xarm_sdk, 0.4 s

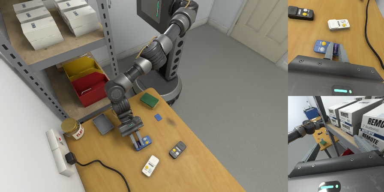R 478 -6 369, 46 85 -27, 88 -47 1, 110. L 645 639 32, 4 76 -64, 100 -5 0, 17. Camera 765 848 772, -33 -47 -82, -83 56 1
right.set_servo_cartesian([477.9, -5.7, 369.4, 178.2, -74.2, 63.5])
right.set_gripper_position(850)
left.set_servo_cartesian([644.7, 638.8, 31.8, -179.7, -49.8, 87.0])
left.set_gripper_position(135)

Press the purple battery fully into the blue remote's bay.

right.set_servo_cartesian([477.8, -6.1, 369.6, 178.3, -74.2, 63.3])
left.set_servo_cartesian([644.5, 639.4, 50.7, -180.0, -48.2, 79.4])
